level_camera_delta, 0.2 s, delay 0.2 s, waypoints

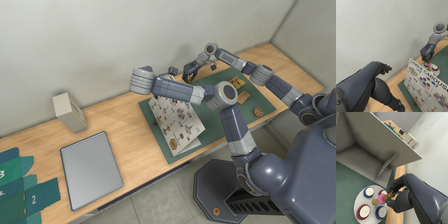R 168 819 728, 0 100 0, -94 0 -33, 10, tips 15 33 124, 24 59 125, 6 57 125, -10 40 63, -21 40 57. L -44 563 471, 17 97 15, 28 10 -96, 96, tips 15 12 123, 21 -106 124, 4 -106 125, -13 -107 122, -28 -104 102. Base. Camera 981, 3 86 51, 100 -4 0

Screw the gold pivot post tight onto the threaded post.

R500500500500535500490t500509498i499494498m500495498r500500497l500500497 L500500500499500500500 B500500500
